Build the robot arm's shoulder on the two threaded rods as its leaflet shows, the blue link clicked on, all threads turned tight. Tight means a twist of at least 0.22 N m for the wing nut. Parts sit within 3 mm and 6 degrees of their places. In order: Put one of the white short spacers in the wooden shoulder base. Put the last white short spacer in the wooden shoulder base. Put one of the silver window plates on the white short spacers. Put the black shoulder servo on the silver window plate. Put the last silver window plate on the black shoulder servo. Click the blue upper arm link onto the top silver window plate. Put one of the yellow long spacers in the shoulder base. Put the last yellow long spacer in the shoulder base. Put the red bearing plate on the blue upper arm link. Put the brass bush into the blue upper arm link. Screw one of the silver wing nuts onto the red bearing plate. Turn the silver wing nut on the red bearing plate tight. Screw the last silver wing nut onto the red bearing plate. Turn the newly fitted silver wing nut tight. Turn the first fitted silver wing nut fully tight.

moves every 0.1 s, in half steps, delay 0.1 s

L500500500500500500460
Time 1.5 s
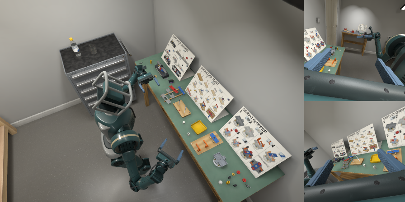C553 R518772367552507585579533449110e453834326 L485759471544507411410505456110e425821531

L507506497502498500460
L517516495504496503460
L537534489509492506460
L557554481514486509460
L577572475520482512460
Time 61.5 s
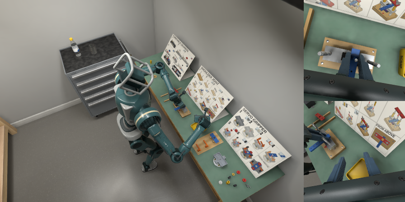C553 R576822449506570571600500492045e522819367 L549841487541589519543500410020e499777545

hold
L500498500
L500488500
L500474500
L500454500e501470504
L499436502e501458504
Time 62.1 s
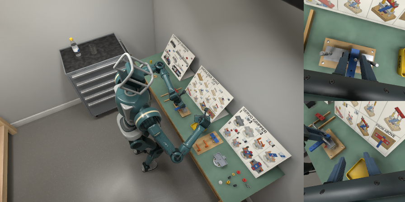C553 R576822449506571571600500492045e522819367 L549839487541589519543499410029e499776545

L494426513500498500500
L487428529500496500507
L473442565501492498500
L459458596503486497500
L451474615503484497500
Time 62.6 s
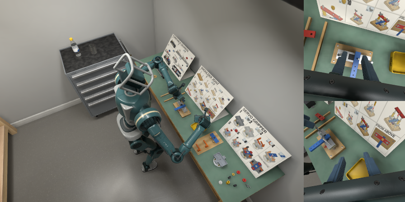C553 R576822449506570571600500492045e523819367 L546821494541589520546499411036e496766553

L448484620503484497500
L446492624503482497500e408490586
L446498624503482497500
L448502624503482497500
L446506624503482497500
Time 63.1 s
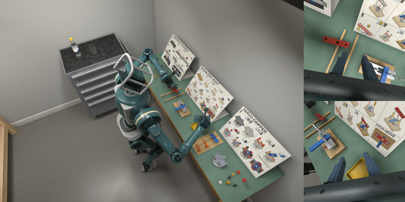C553 R576822449506570571600500492045e523819367 L532817526541587529559499419036e473763576

L446508624503484497500
L447510622504484499500e379506539
L447510622505482497500e383506524
L449510622503482497500e382512515
L447514622503482497500e387514504
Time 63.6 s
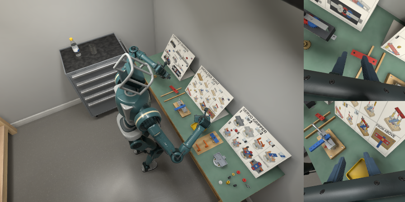C553 R576822449506570571600500492045e523819367 L519818556538585536570499428036e441766588

L447516622505484497500
L448516620505484497500
L449516620503482497500
L449520622503482497500
L447522622505484497500
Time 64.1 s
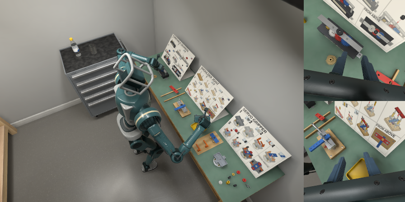C553 R576822449506570571600500492045e522819367 L505822589534583545580499440036e413769587

L448524620505484497500
L448526618505484497500
L448530618504484499500
L448532618504482499500
L452536611503484497500
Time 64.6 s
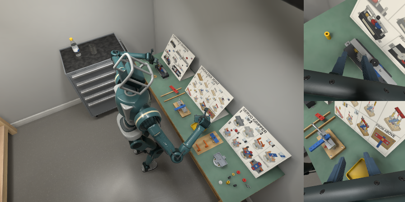C553 R576822449506570571600500492045e522819367 L489830625527580553589500454036e401770583

L455540601503486497500
L464542581503488499500
L475540559503492499500
L487534534503496499500
L495524515
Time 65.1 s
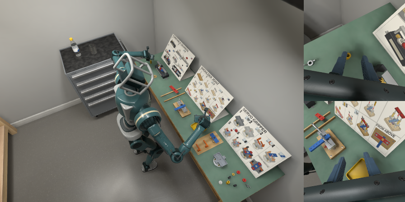C553 R576822449506571571600500492045e522819367 L477840649522578558594500465036e403771584

L501512504500498500500
L500504500
hold
hold
L494508505
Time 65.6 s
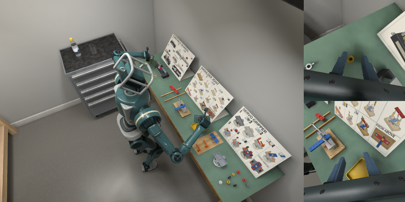C553 R576822449506571571600500492045e522819367 L477844651521578559594499466036e404772585

L491518508501502503500
L494534505
L500542500
L502536501
L500522500
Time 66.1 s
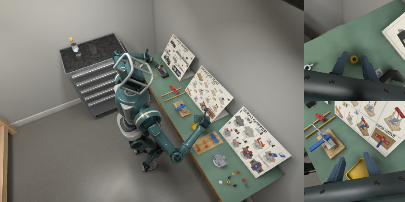C553 R576822449506571571600500492045e522819367 L476850652521578559594501466036e406773585

hold
hold
L500500500
L500502500500500500464
hold
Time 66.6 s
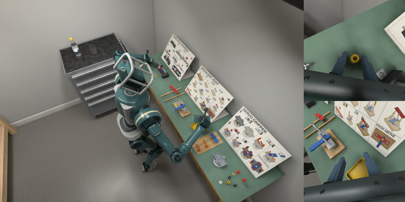C553 R576822449506571571600500492045e522819367 L476853652521578559594501466036e408774585

hold
hold
hold
hold
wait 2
L500488500
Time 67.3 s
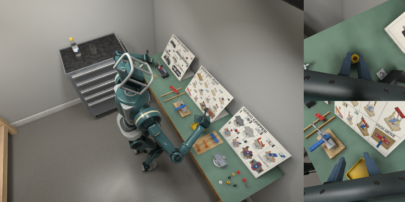C553 R576822449506571571600500492045e522819367 L476853652521578559594501466016e408774585

L500474500
L500456500
L504442495
L519432472500504500500
L538430445500510500500
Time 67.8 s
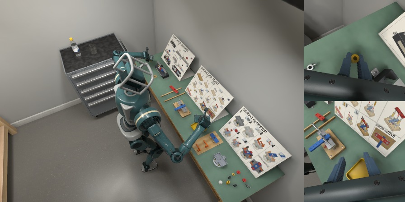C553 R576822449506571571600500492045e522819367 L476844652521578559594501466016e404772584

L552438420500514500500
L561450406500516500500
L565464399500516500500
L568470396500518500500
L568474391500518500500
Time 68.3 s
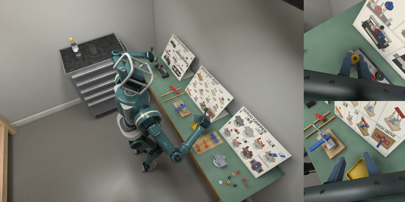C553 R576822449506571571600500492045e522819367 L492829628529578556588501453016e403770584

L565478388498518499500
L560482389498518499500
L558486388500518500500e554498515
L555488385500518500500e563496514
L553488385500518500500e570498512
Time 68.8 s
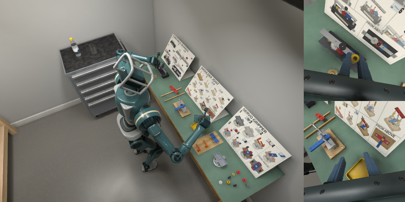C553 R576822449506571571600500492045e522818367 L509823598539577550579500439016e413771587

L549490383500518500500
L546490380500518500500
L542492379498516499500
L540494379498516499500e596502495
L536494379500518500500e601498486
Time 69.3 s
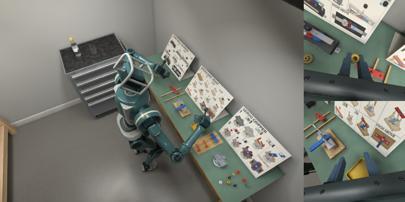C553 R576822449506571571600500492045e522819367 L521821569546577544570500428016e435772589

L534496379500518500500e609500474
L531498376500518500500
L529500375499516502500
L529498375500516500500
L526500376498516499500e601508438
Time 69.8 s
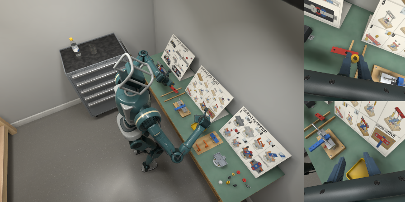C553 R576822449506571571600500492045e523819367 L531819532552578536556500417016e464773581

L523502381498516499500e591506432
L520504391500516500500e582502427
L516506409500512500500
L514506429500510500500
R500498500 L508506454
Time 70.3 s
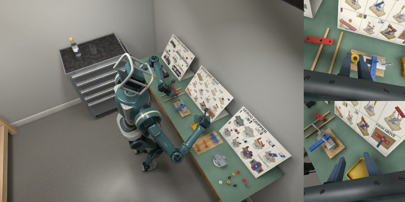C553 R576823449506571571600500492045e522819367 L536820503556578528545500411016e488775563

L504506474498504499500
L502504488
hold
hold
hold
L509502505
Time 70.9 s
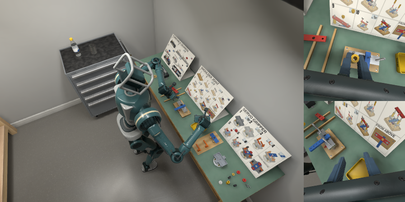C553 R576823449506571571600500492045e522819367 L537821498557578526543499410016e492776558

L518502508502500501500
L527508513
L529514513
L520516510
L507514504
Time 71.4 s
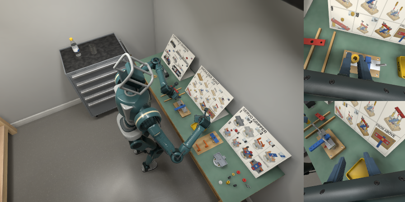C553 R576823449506571571600500492045e522819367 L542823501557578527543500410016e491776558

L503508499
L501506498
L500506500
L498506499
L500506500501500503500
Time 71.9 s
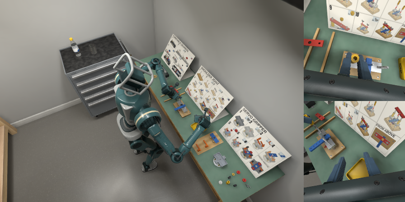C553 R576822449506570571600500492045e522819367 L543826501557577527543500410016e491778558

hold
L500498500500500500500
hold
L500500500
L500510500
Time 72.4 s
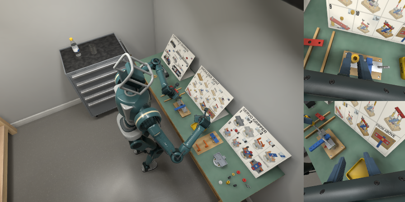C553 R576823449506571571600500492045e522819367 L543826501557578527543501410016e491778558

L500520500
L500534500
L500546500
L500546500498500499500
L500536500
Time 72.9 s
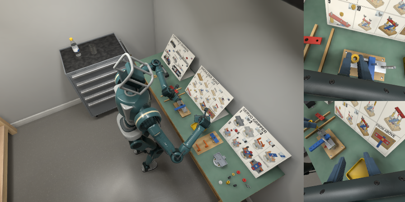C553 R576823449506571571600500492045e522819367 L543833501557578527543501410016e491782558

L500524500
L500514500
L500506500
hold
hold
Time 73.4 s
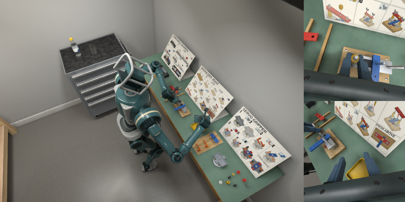C553 R576823449506571571600500492045e522819367 L543839501557578527543500410016e490785558

hold
R504500489500504500491 L500500500500500500511
R509500471500508500500 L500498500
R515502446500514500500 L500488500
R524504424500520500500 L500474500e504478499
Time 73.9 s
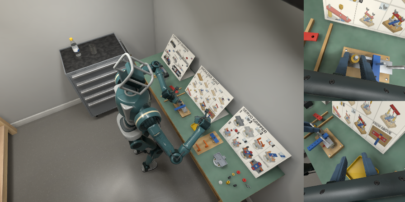C553 R577823445509571570599500488036e521818365 L543839501557578527543500410027e490785558

R531504403500526500500 L500458500
R535506387500528500500e452492460 L500446500500500500503
R537506382500530500500e453498469 L497440510
R537508382498530499500e460498475 L492440525503500499500
R537508382498530499500e465498478 L482454557503500497500
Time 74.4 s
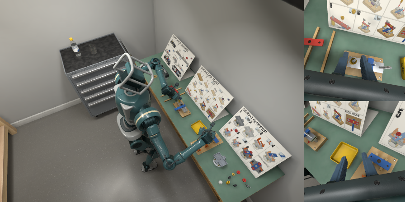C553 R586824417526570566593500464036e510816354 L543826502557578527543500410030e490778559

R537508382498530499500e471498485 L472470590501500496500
R535510381500532500500 L467486611502500494500
R535512381500532500500 L465494619502500494500
R538514380500532500500 L462502620504500495500
R538514380498530499500 L463504618504500495500
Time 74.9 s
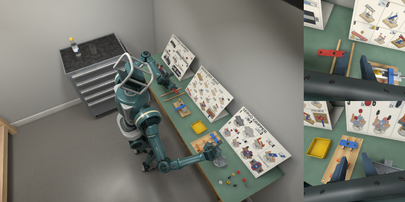C553 R596827385543570557579500439036e502816350 L535820529561575528542500409030e470773578

R536516379497530501500 L465508613504500495500e371494543
R536516379498532499500 L467508605e377490530
R536520379500532500500 L474508588501498496500e398498516
R535522381500530500500 L480506569501498496500e422502507
R535526389500528500500 L486504546e449498503
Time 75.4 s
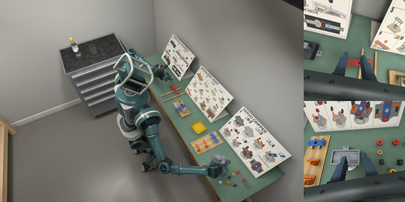C553 R606831352557570542559501419036e503812348 L526822556563571530543500410030e437772588

R531532401498526499500 L492504527
R525534420498522499500 L496502511
R517534440498516499500
R510530468500510500500 L500500500
R504522487 L500500500501500498500
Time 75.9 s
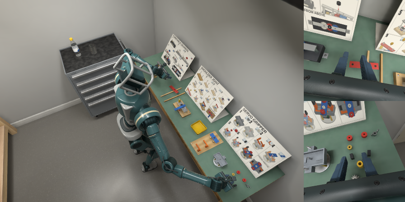C553 R612838332564570531544500410036e509807347 L524823561564571530543500410030e429772589

R503512497
R501504498 L500500500
hold
R500500500
hold
R500506500
R499516497
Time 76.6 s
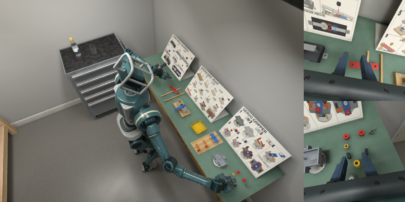C553 R612842330564571530542500409036e510807348 L524823561564570530543500410030e429772589

R499528497499500502500
R500538500e507514513
R500538500
R500532500
R501520498
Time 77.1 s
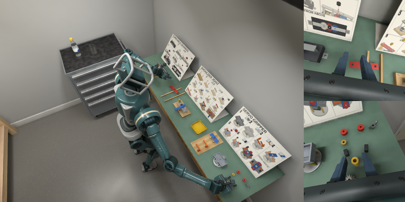C553 R612848329564571530542500409036e512810350 L524823561564570530543500410030e429772589

R500514500
hold
hold
R500500500500500500464
hold
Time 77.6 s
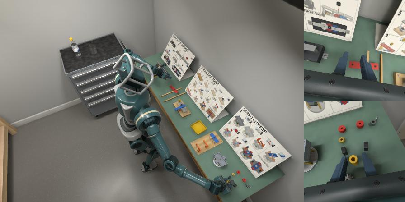C553 R612852329564571530542500409036e512810351 L524822561564570530543500410030e429772589

hold
hold
hold
hold
hold
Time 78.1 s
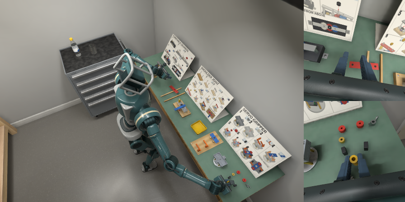C553 R612852329564571530542500409016e512810351 L524822561564570530543500410030e429772589

hold
R500488500
R499476502
R496460507
R493450517500496500500
R485436539500490500500
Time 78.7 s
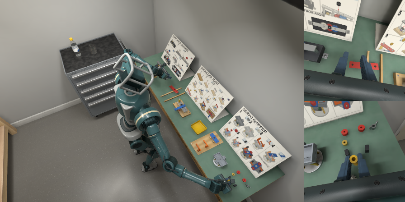C553 R612847330564571530542500409016e511809349 L524822561564570530543500410030e429772589

R473426565500486500500e468508490
R464430587500482500500
R457440602500478500500
R454452611502474501500
R451460615502474501500
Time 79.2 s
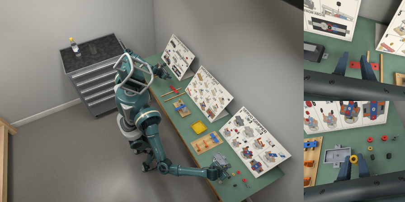C553 R604830348560571537553499415016e502811347 L524822561564570530543500410030e429772589

R451466617502474501500e481520507
R450470618502474501500e489518509
R449476620502474501500e493514508
R449478620500472500500e496508505
R449482620500472500500e503506505
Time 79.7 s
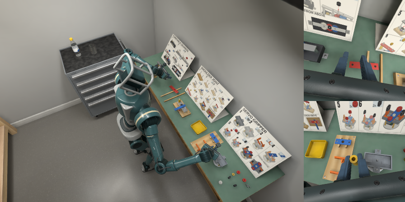C553 R590820382549571551573499432016e497815348 L524823561564570530543500410030e429772589

R449484620502474501500e508504507
R449486620502474501500
R449488620502474501500
R449490620502474501500
R449492620502472501500
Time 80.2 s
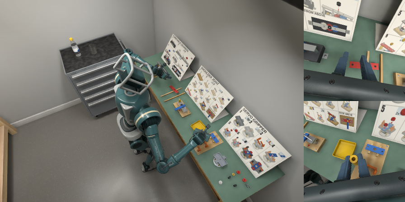C553 R576816414535571561587499451016e499816349 L524822561564570530543500410030e429772589

R449494620502472501500e548492515
R450498618502474501500e554496523
R450500618502474501500e561500534
R450504618502474501500e562510549
R452506613501476498500e558520562
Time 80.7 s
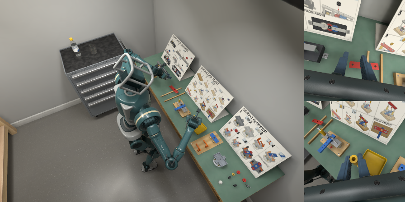C553 R563815443520571567596500471016e513814354 L524823561564570531543500410030e429772589

R455510603501478498500e549526570
R463514585502482501500
R473518567502486501500
R485518541502490501500
R493514521
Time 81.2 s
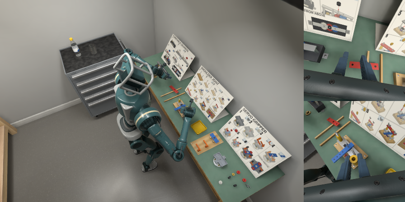C553 R552819469508571570599500490016e524820369 L524823561564570530543500410030e429772589

R498508508500498500500
hold
R500500500
hold
R499500502
R500500506
R502502515
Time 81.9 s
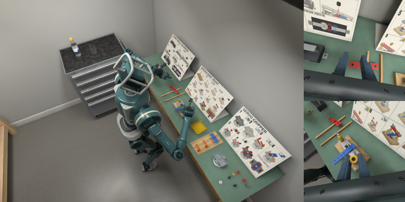C553 R551820470506570571600500491016e524821372 L524822561564570530543500410030e429772589

R502504528
R501504538
R501506536
R502508528
R502510515
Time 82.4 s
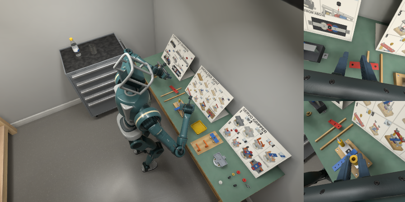C553 R552821478506571571600500491016e527823378 L524823561564570530543500410030e429772589

R500510506
R500508500
R500506500
R501506498
R500506500
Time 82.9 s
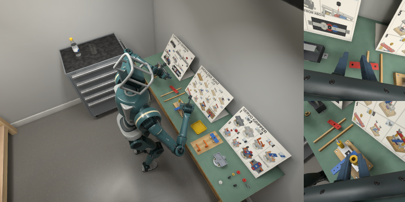C553 R552824480507570571600499491016e526824380 L524822561564570530543500410030e429772589

R500504500
hold
hold
hold
R500508500
R500520500
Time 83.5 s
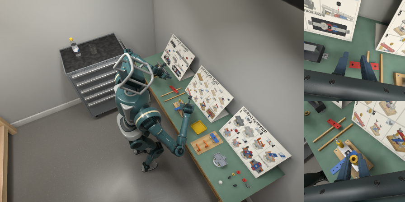C553 R552824480506570571600500491016e526824380 L524822561564570530543500410030e429772589

R501536498
R501546498501500498500
R500546500
R500538500
R500524500
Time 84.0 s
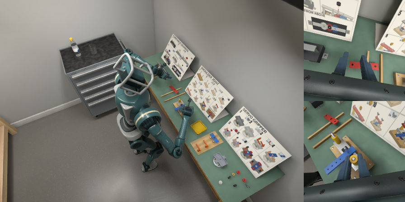C553 R552834480507570571600499491016e522826377 L524822561564570530543500410030e429772589

R500514500
hold
R500502500
hold
hold
R500500500500500500510 L503502497500508500512
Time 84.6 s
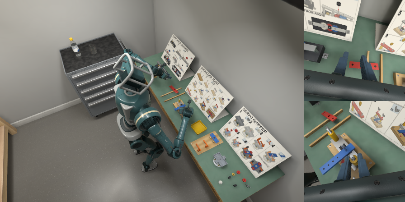C553 R552837480507570571600499491016e520827376 L524822561564570530543500410030e429772589

R500498500 L506502494501518498500
R500488500 L509504490501534496500
R500476500 L516508484501550496500
R500458500e517496514 L517514480499564496500
R500446500500500500503 L518516476498570493500e475488499
